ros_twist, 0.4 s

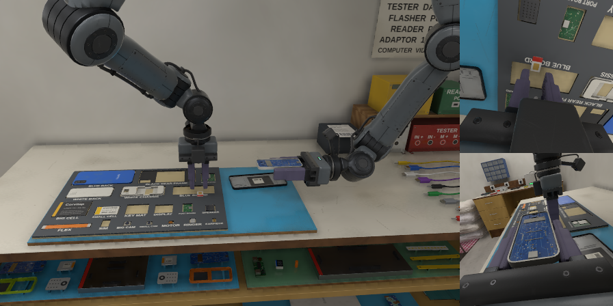R 166 -7 100, 37 93 1, 93 -37 0, 49. L 280 154 42, 0 0 -100, 36 93 0, 23. Base. Camera -499 472 499, 81 -42 -40, -46 -89 1

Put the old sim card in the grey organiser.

right_twist: {linear: {x: 0.000, y: 0.000, z: 0.000}, angular: {x: 0.00, y: 0.00, z: 0.00}}
right_gripper: {position: 0.035}
left_twist: {linear: {x: 0.000, y: -0.002, z: -0.004}, angular: {x: 0.00, y: 0.00, z: -0.03}}
left_gripper: {position: 0.023}
cmd_vel: {linear: {x: 0.000, y: 0.000}, angular: {z: 0.000}}
